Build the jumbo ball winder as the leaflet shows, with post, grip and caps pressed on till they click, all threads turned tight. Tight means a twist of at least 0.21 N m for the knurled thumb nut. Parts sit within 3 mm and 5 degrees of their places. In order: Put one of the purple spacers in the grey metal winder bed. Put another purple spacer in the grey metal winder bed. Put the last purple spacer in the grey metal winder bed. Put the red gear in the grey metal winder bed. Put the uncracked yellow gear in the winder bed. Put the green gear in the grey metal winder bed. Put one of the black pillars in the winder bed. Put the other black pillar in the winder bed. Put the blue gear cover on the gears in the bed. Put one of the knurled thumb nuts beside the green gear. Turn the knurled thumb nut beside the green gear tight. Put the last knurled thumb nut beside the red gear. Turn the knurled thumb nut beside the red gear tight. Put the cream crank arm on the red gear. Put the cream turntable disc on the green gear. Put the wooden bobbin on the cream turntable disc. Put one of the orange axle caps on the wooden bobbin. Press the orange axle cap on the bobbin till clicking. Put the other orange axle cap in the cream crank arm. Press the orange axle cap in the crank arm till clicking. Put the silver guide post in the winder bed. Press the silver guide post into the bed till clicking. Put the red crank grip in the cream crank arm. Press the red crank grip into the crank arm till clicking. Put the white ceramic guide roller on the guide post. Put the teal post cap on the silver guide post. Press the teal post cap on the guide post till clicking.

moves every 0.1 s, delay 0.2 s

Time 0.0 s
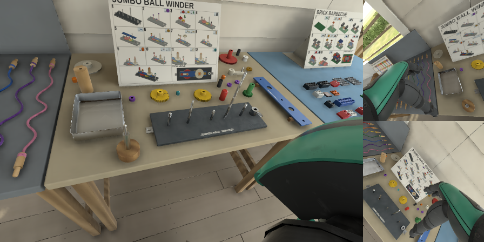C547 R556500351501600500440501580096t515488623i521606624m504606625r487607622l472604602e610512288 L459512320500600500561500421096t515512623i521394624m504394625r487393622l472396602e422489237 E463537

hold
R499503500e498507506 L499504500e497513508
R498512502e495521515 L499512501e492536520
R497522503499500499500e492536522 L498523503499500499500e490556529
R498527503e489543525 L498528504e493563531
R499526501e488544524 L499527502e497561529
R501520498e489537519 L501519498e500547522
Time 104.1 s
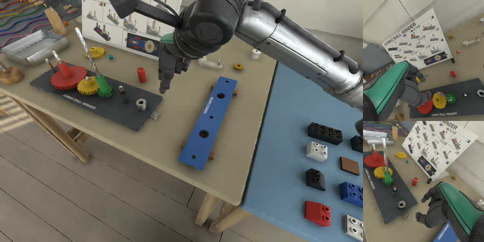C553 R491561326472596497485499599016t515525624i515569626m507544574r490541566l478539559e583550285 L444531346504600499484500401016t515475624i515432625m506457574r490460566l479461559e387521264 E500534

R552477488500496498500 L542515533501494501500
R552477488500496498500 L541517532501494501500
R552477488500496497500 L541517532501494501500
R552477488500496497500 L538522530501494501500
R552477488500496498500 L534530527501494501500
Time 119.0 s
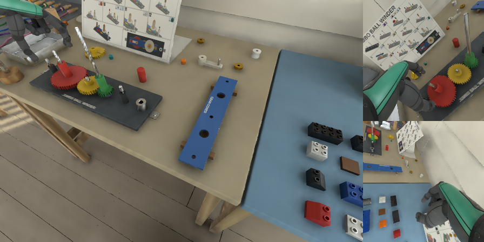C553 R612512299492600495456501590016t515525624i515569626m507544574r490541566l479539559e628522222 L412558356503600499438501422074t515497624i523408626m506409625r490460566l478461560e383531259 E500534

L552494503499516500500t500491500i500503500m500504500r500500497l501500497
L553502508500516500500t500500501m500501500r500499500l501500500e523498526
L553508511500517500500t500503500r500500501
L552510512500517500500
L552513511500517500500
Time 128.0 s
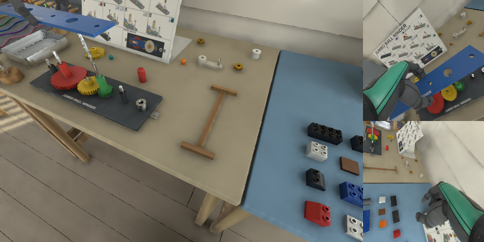C553 R612512299492600495456501590016t515525624i515569626m507544574r490541566l479539559e628522222 L428535347500600498456499410051t515486624i523420625m507420625r490458556l478459551e383523259 E500534

L501512500
L499519500
L499523500
L499528499
L500530499
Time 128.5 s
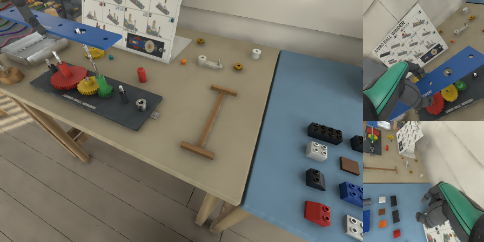C553 R612512299492600495456501590016t515525624i515569626m507544574r490541566l479539559e628522222 L429540347498600500457499410051t516486624i524420626m506420625r490457556l478459551e383524259 E500534

L500530500
L500528500e497505495
L500525499t500485498i500508499e497503495
L500521499
L500518499
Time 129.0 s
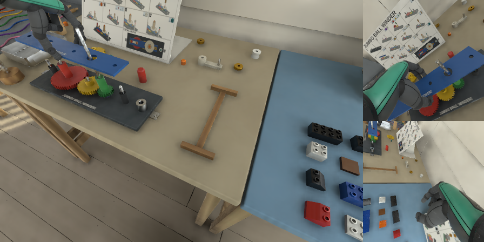C553 R612512299492600495456501590016t515525624i515569626m507544574r490541566l479539559e628523222 L429555347498600500457499410051t516486624i524420626m506420625r490457556l478459551e381529255 E500534

L500515500
L500511500
L500508500
L500504499
hold
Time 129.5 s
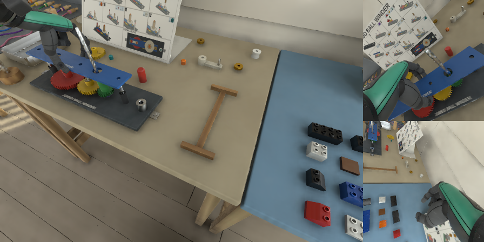C553 R612512299492600495456501590016t515525624i515569626m507544574r490541566l479539559e628522222 L429563347498600500457499410051t515486624i524420625m506420625r490457556l478459551e380531254 E500534

hold
L500499500
hold
L500500500499501500500
L500500500498501498500
L500502500498501497500
L500504500
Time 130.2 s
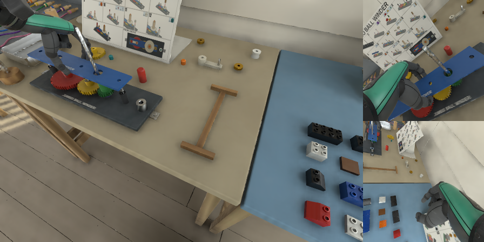C553 R612512299492600495456501590016t515525624i515569626m507544574r490541566l479539559e628522222 L429564347498600499457498410051t515486624i524420625m506420625r490457556l478459551e380531254 E500534

L500506500
L500506500
L500504499
hold
hold
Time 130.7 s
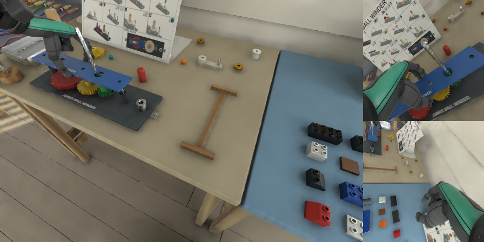C553 R612512299492600495456501590016t515525624i515569626m507544574r490541566l479539559e628522222 L429567348500600498456498410051t515487624i524420625m506421625r490457556l478459551e380532254 E500534

hold
L499497500
L499492500t499485498
L500492500
hold
hold
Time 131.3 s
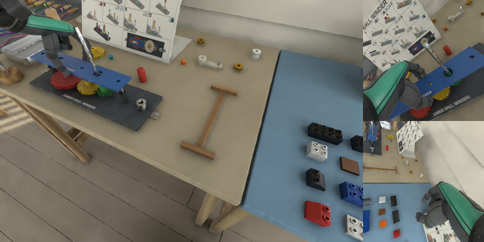C553 R612512299492600495456501590016t515525624i515569626m507544574r490541566l479539559e628522222 L429566347500600498456498410051t515487624i524420625m506420625r490457556l478459551e380532254 E500534

hold
L500500499500499500500t502485498
L500501499500498500500
L500503499500498500500
L500504500
L500505500
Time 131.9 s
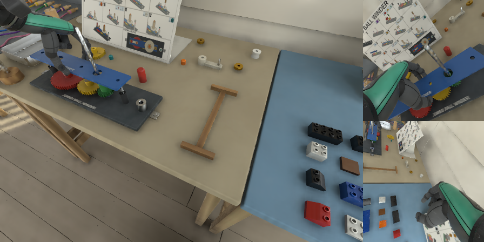C553 R612512299492600495456501590016t515525624i515569626m507544574r490541566l479539559e628522222 L429565347500600498457498410051t514487624i524420625m506420625r490457556l478459551e380532254 E500534

L500504500
L500503500
hold
hold
L500499499
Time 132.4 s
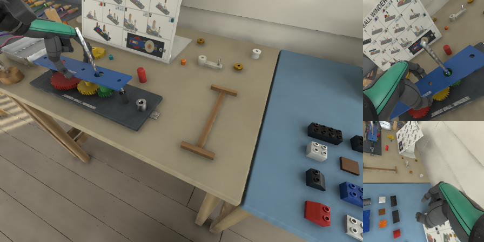C553 R612512299492600495456501590016t515525624i515569626m507544574r490541566l479539559e628522222 L429567347500600498458498409051t515487624i524420625m506420625r490457556l478459551e380532253 E500534

hold
L500499499501500501500
L501499500502501504500
L501499500503501505500
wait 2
L500500500500500501500
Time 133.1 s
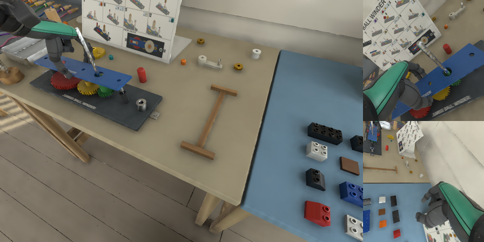C553 R612512299492600495456501590016t515525624i515569626m507544574r490541566l479539559e628522222 L429567347497600499457498410051t515487624i524420625m506420625r490457556l478459551e380532253 E500534

hold
hold
L500499499
hold
L500495500
L500493500
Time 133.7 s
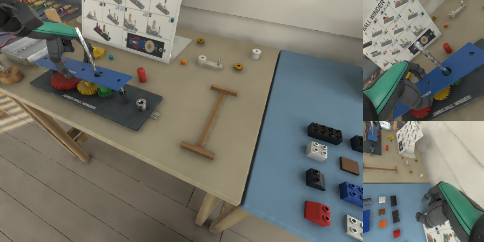C553 R612512299492600495456501590016t515525624i515569626m507544574r490541566l479539559e628522222 L429567347495600500457498410051t515487624i524421625m506420625r490457556l478459551e380532254 E500534

L500493500
hold
hold
hold
L500500500499500497500t502484498i498507499m500507498
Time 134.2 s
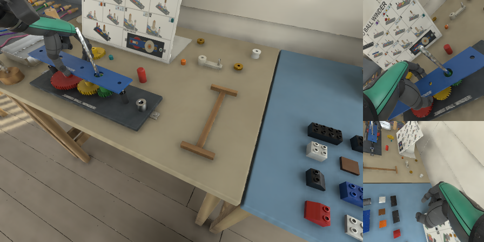C553 R612512299492600495456501590016t515525624i515569626m507544574r490541566l479539559e628522222 L429565347495600500457498410051t515487624i524421625m506420625r490457556l478459551e380532254 E500534

L499501501498500495500
L499504501498500496500
L500505501
hold
L500502499
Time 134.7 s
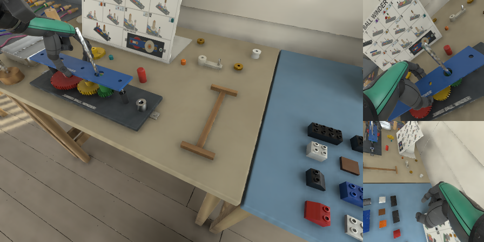C553 R612512299492600495456501590016t515525624i515569626m507544574r490541566l479539559e628522222 L429566348499600499457498410051t515487624i523420625m506421625r490457556l478459551e380532254 E500534

hold
hold
L500497500
L500492500
L500492500
hold
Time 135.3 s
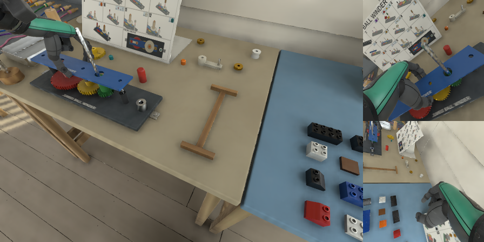C553 R612512299492600495456501590016t515525624i515569626m507544574r490541566l479539559e628522222 L429566348500600498457498410051t516487624i523420625m506421625r490457556l478459551e380532254 E500534

hold
Lt500484498i500507500
hold
L500500499499501500500
L500501498499502500500
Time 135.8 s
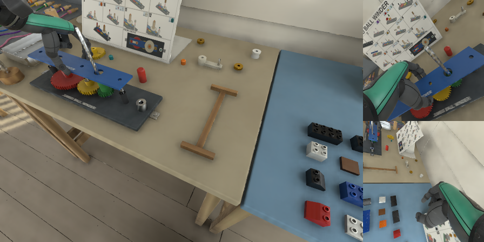C553 R612512299492600495456501590016t515525624i515569626m507544574r490541566l479539559e628522222 L429565348500600498457498410051t515487624i523420625m506420625r490457556l478459551e380532254 E500534

L500502498499502500500
L499503499
L499504499
L500505499
L500504499
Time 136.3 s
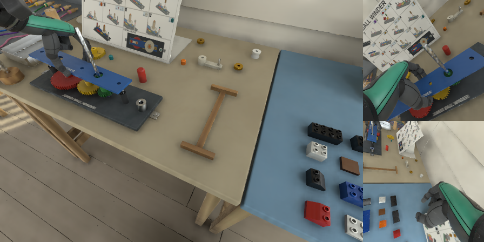C553 R612512299492600495456501590016t515525624i515569626m507544574r490541566l479539559e628522222 L429566347500600497455497411051t515487624i523420626m506420625r490457556l478459551e380532254 E500534

L500502500
L500500500
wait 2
L500500500500500499500
L500501500500499498500
L500503500
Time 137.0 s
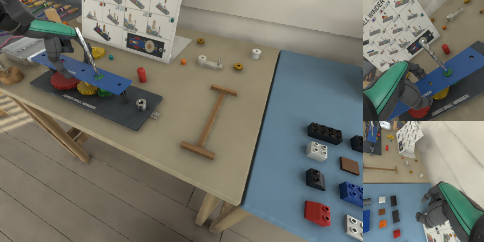C553 R612512299492600495456501590016t515525624i515569626m507544574r490541566l479539559e628522222 L429567347500600497455497411051t515487624i523420626m506420625r490457556l478459551e380533254 E500534

L500504500e499497498
L500504500
L500503500
hold
hold
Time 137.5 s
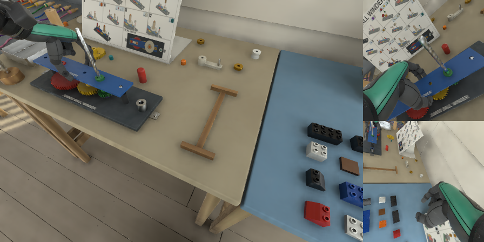C553 R612512299492600495456500590016t515525624i515569626m507544574r490541566l479539559e628522222 L429569347501600497456498410051t515487624i523420626m506420625r490457556l478459551e380532253 E500534

hold
L499500499500500498500
L499501499500500497500
L499503499
L500505500
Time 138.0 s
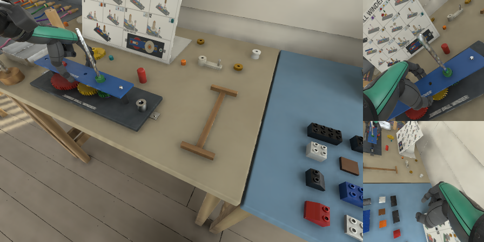C553 R612512299492600495456501590016t515525624i515569626m507544574r490541566l479539559e628522222 L429570347503600497456498410051t515487624i523420626m506420625r490457556l478459551e379533253 E500534

L500506500
L500506500
L500505499
L500505499t499484498m500507499
L500503500
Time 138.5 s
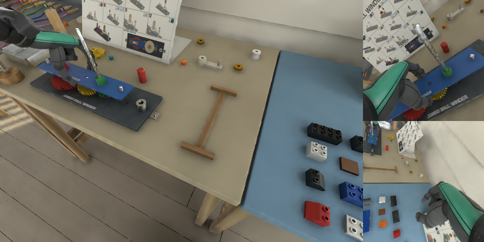C553 R612512299492600495456501590016t515525624i515569626m507544574r490541566l479539559e628522222 L429573347504600497456499410051t515487624i523420626m506420625r490457556l478459551e379533252 E500534

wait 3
Rt500499500i500502500
Rt500491502i501511502m499501510
Rt500478502i502520502m498514535
Rt500470500i505528499m498541547
Rt500472497i504524497m499554538
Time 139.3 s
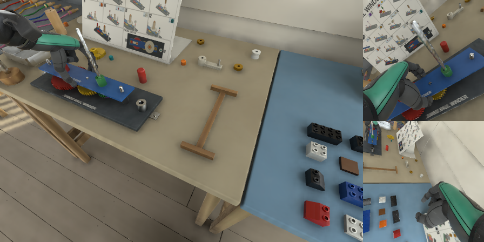C553 R612512299492600495456501590020t515523624i515572626m506543577r490541566l479539559e628522222 L429574347504600497456499410051t514486624i523420626m506420625r490457556l478459551e379534252 E500534

Ri506517497m502547517
Rm502527502
Rm502512499
hold
Rm500502500 Lt501485498
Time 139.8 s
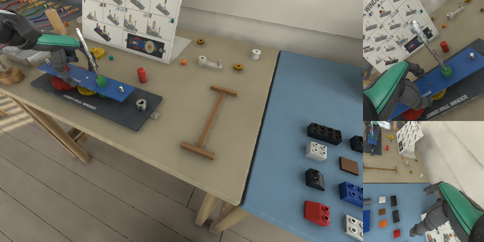C553 R612512299492600495456501590096t515489623i523605624m506602626r490541566l479539559e628522222 L429574347504600497456499410051t514486624i523420626m506420625r490457556l478459551e379534252 E500534

R498500503t500510501i500495500m500494500 Lt500491499i500504499m500504499
R493500509500499500500t500516501i500489500m500488500 Lt500499500i500501500m500501500
R485505517500498500500t500516501i501489500m500488500 Lt500501500i500499500m500499500
R478514526500496500500t500513500m500488500 L500501500t500501500i500498500m500498500
R473523532500495499500t500513500i500493499m500488500 Lt500502500i500498500m500498500
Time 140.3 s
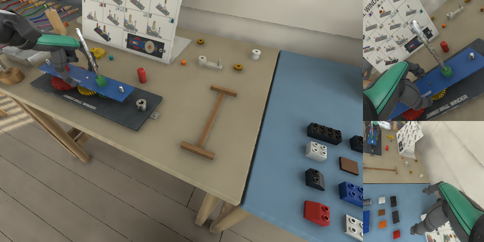C553 R611512300492600495456500590087t515497624i523599627m506600625r490541566l479539559e628524224 L429574347504600497456499410052t514487624i524420625m506420625r490457556l478459551e379534252 E500534

R470528536501495498500t500507500i500488500m500488500 Lt500502500i500497500m500497500
R469530538501495498500t500506500i500487500m500488500 Lt500508500i500493500m500492500r500501502l500501501
R468531538501494499500t500504500i500489500m500495500 Lt500507500m500493500r500500504l501502505
R468531538501494499500t500503500i500495500m500495500 L499495501r500501504l500501504
R468531537502494499500t500503500i500497500m500497500e489515529 L499486503t501501500r500503504l501501503
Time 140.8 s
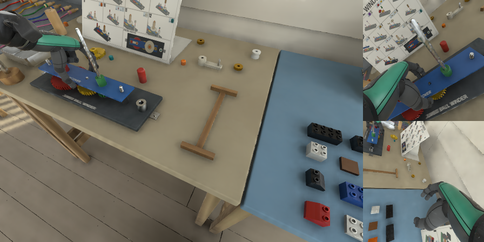C553 R598523316494600495449501586053t515513624i524582625m506581625r490541566l479539559e626531238 L429574347504600497456499410061t514491624i524415626m506415625r490457556l478459551e379534252 E500534

R468531537502494499500e488513528 L497473506r500502504l500500502
R469531537502494499500t500501500 L495462510r500501505
R469531538501494499500t500502500i500499500m500499500 L493454515l500500502
R469531538501495499500t500501500i500501500 L492450518500500499500
R468531538502495499500i500501500 L491448519r500500501l501500502e514482520
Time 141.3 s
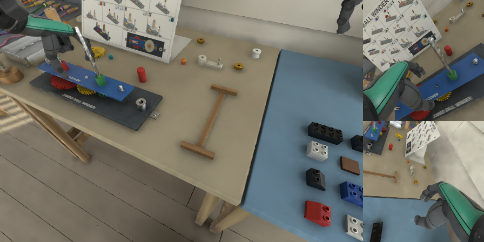C553 R582538335496600496440501580044t515517624i524576625m506576625r490541566l479539559e620538253 L427565349504600497456499410070t515496624i524411625m506411625r490460563l478460556e380532254 E500534

R469531537502494499500 L491447519
R469531537502494499500m500501500 L491446519
R469531537502494499500 L491448518499499500500l500500501
R469531538502495499500i500499500 L491447516
R470531538502495499500 L490446509
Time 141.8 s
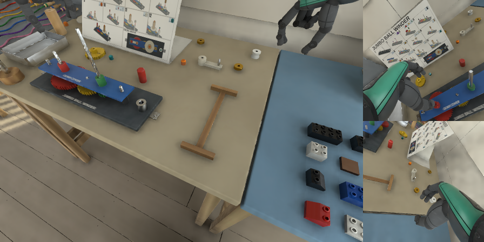C553 R566554354498600497432500573043t515518624i524576625m506575625r490541566l479539559e608544269 L423539359505600497456499410070t515496624i524411625m506411625r490460566l479460558e388524266 E500534

R471530535502495499500 L489447497
R474527531502495499500 L489452480e501477495
R480523524502496499500 L490461465500500500500e487486483
R487520516502498499500 L490470454e477495476
R494514509 L491476449e474502472
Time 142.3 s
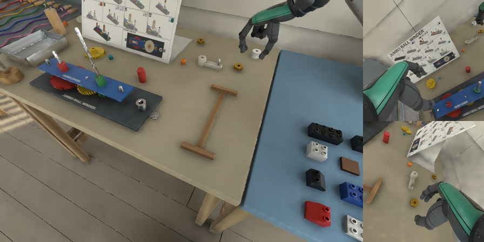C553 R551570372499600498425500566043t515518624i524575625m506576625r490541566l479539559e591547281 L418513360506600496457499410070t515496624i524411625m506411625r490460566l478461559e397511272 E500534

R498509504 L492480447e475504471
L493480446499500499500e478502471
L493481446
L492480446499500499500
L492481446
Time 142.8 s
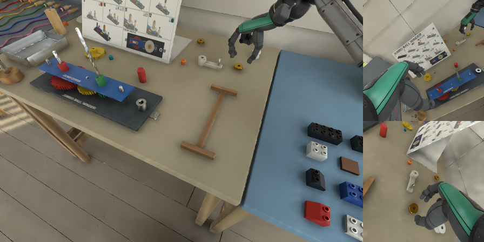C553 R547576377500600500424500565043t515518624i524575625m506576625r490541566l479539559e585547284 L414501335506600497457499410070t515496624i524411625m506411625r490460566l478461559e385510258 E500534

L492481446
L493481446499500499500
L489485448
L481494452
R500499499 L472508464
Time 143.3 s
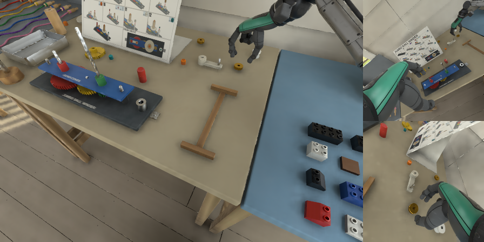C553 R547576377500600500424500565043t515518624i524575625m506576625r490541566l479539559e586547284 L410491308507600496457500410070t515496624i524411625m506411625r490460566l478461559e378512246 E500534

L466524484
L464536502499500499500
L466540512
L472537513
L480532509
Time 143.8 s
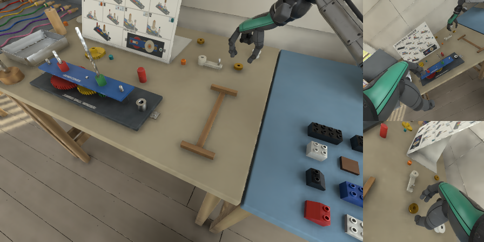C553 R547576376500600500424500565043t515518624i524575625m506576625r490541566l479539559e586547284 L397498295508600496457500410070t515496624i524411625m506411625r490460566l478461559e373519232 E500534

L488524505
L494513502
hold
hold
hold
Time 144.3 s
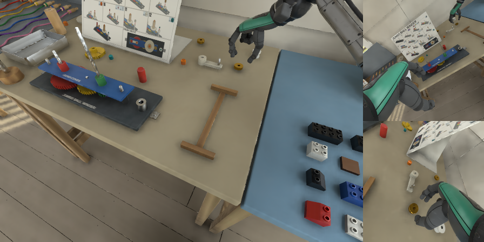C553 R547576376500600500424500565043t515518624i524575625m506576625r490541566l479539559e586547284 L388512299509600495457500410070t515496624i524411625m506411625r490460566l478460559e371524224 E500534

R498506496
R495513493499499500500
R496516494
R498513498
R500509500
R500506500
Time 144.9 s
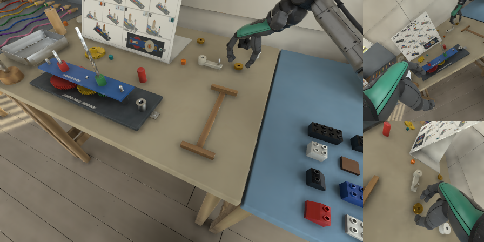C553 R546580375500600499424500564043t515518624i524575625m506576625r490541566l479539559e586550283 L388512299508600496457500410070t515496624i524411625m506411625r490460566l478461559e371524224 E500534

R500503499
hold
hold
Rt500502500i500497500m500497500
Rt500505500i500495500m500495500
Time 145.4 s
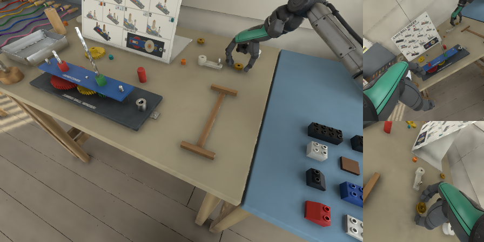C553 R546583374500600499424500564043t515518624i524575625m506576625r490541566l479539559e587551283 L388512299508600496457500410070t515496624i524411625m506411625r490460566l478460559e371524224 E500534

Rm500495500
Rt500504500i500495500m500495500
Rt500504500i500495500m500495500
Rt500504500i500495500m500495500
R500500500t500504500i500495500m500495500
Rt500504500i500495500m500495500
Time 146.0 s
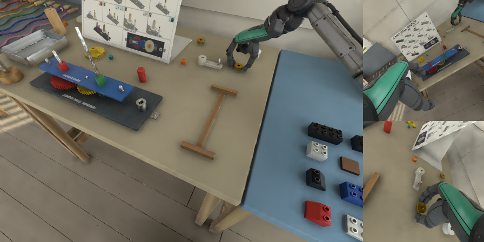C553 R546583374500600499424500564030t515524624i524568625m506569625r490541566l479539559e587551283 L388512299508600496457500410070t515496624i524411625m506411625r490460566l478461559e371524224 E500534

Rt500499500i500495500m500498500
Rt500504499i500499499m500499499
Rt500508498i499498499m500498499r500500497l500500498
Rt501509498i499499499m500498499
Rm500497499l500500497
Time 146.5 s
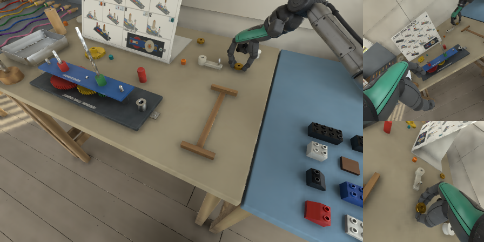C553 R546583375500600499423500564024t515525625i524563626m506565625r490541566l479539559e587551283 L388512299508600496457500410070t515496624i524411625m506411625r490460566l478461559e371524224 E500534

Rt500506499i500497499r500500497
Rl500500498
Rr500500497l500501498
hold
hold
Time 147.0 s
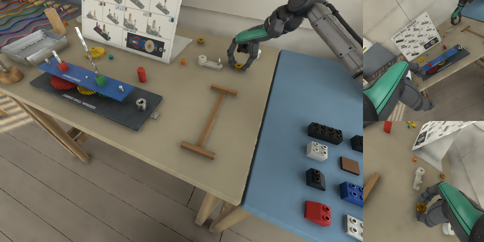C553 R546583374500600499423500564023t515527624i524564625m506565625r490540561l479539556e587551283 L388512299508600496457500410070t515496624i524411625m506411625r490460566l478461559e371524224 E500534

R500498500t501507499r499501499l500501498
R500497500
R500494500
R499491499
R496481498500498500500
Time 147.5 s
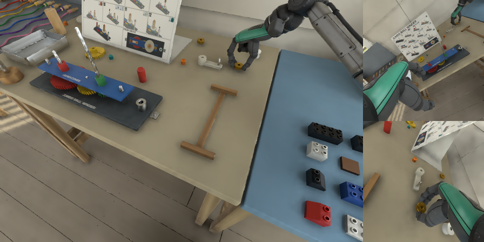C553 R546582375500600499423500564023t515527624i524564625m507565625r490541559l478541553e586551283 L388512299508600496457500410070t515496624i524411625m506411625r490460566l478460559e371524224 E500534

R491474495500496500500
R477473489500493500500e499490503
R463479482500491500500e497495502
R455486478500489500500
R452490477500489500500m500496499r500501499
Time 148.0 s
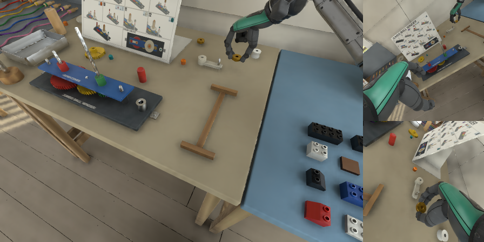C553 R539573371500600499419500559023t515527625i524564625m507565625r490541559l478541553e586548284 L388512299508600496457500410070t515496624i524411625m506411625r490460566l478461559e371524224 E500534

R452494476499489500500
R452493477499489501500
R452493477500489501500
R452493477500489500500
R452494476500489500500
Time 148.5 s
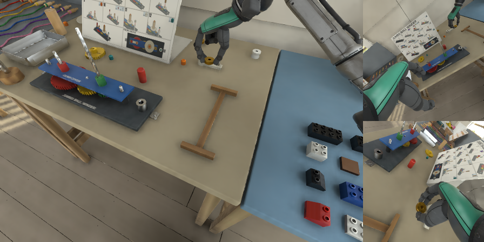C553 R516568360500600499410500543023t515527625i524564625m507565625r490542558l478541553e581549286 L388512299508600495457500410070t515496624i524411625m506411625r490460566l478461559e371524224 E500534

R451493476500489500500e480497507
R452493476500489500500e478496507
R452493477500489500500e475495507
R452494477499489501500
R452494477500489501500
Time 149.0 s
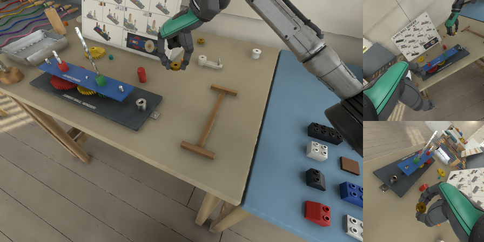C553 R492565348501600499403501525023t515527625i524564625m507565625r490542558l478541553e571548289 L388512299508600496457500410070t515496624i524411625m506411625r490460566l478461559e371524224 E500534

R453494477500489500500
R455494477500490500500t501508498r500500499
R460496480500491500500
R466499483500493500500
R477503489500495501500
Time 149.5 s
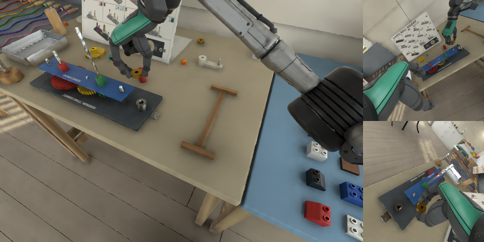C553 R469563336501600499400501506023t515527624i524564625m507565625r490542558l478541553e555546291 L388512299508600496457500410070t515496624i524411625m506411625r490460566l478460559e371524224 E500534

R486505493
R494505497
hold
hold
hold
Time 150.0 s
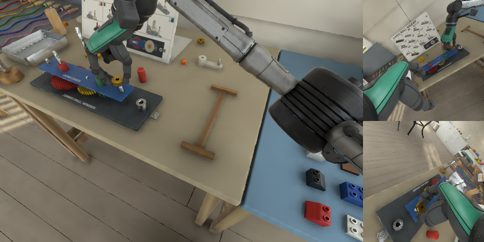C553 R460564332500600499400500500022t516527624i524564625m507565625r490542558l478541553e548546291 L388512299508600496457500410070t515496624i524411625m506411625r490460566l478461559e371524224 E500534

R501502500t501509498i499496499m499495498
R502504501499500500500t502512497i499494499m499493497r500501499l500500499
R501504501t502513497
R501502502
Rm500493498
R502500499
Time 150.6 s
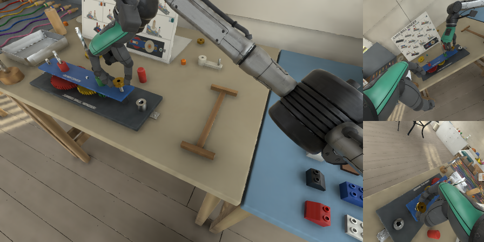C553 R460566332500600498400500500022t516527624i524564625m506564625r490543557l478541552e548547291 L388512299508600496457500410070t515496624i524411625m506411625r490460566l478461559e371524224 E500534

R501501498
R500501498
R499501498500500499500
R498501498t500513496i499494498r500500499l500501499
R498501500
